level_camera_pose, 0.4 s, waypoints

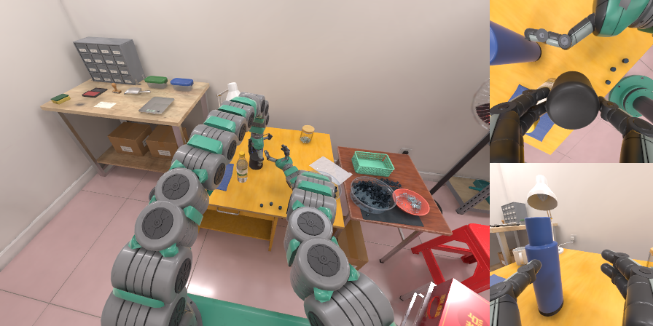R 172 760 882, -34 0 94, 94 0 34, 90, tips 0 -54 145, 12 53 147, -12 53 147. L 58 720 771, 0 100 0, 37 0 -93, 64, tips 0 43 145, 12 -39 146, -12 -38 146. Camera 942, 0 70 71, 100 0 0
R543690470466500594594500534090t500500500i500500500m500500500 L514680443500600500537500407064t500500500i500500500m500500500

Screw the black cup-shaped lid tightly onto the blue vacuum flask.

R527693470466500594594500534090 L516658443500600499591500459049t500466491i500528494m500528493
